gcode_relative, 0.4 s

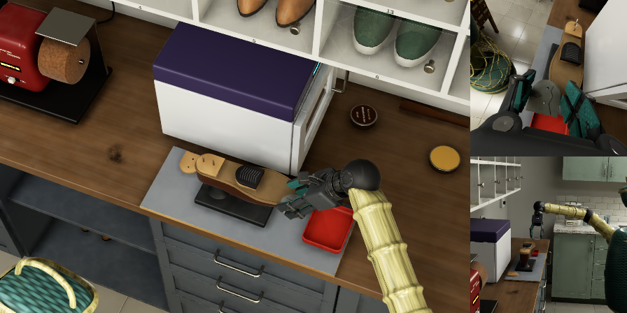R 681 -199 188, -6 64 -77, 99 10 0, 57. Camera -211 -583 1783, 48 29 -83, 49 -87 -2

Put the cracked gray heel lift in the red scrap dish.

G91 G1 X37.9 Y-54.7 Z-57.5 A0.4 B-0.1 C0.5 S54.5
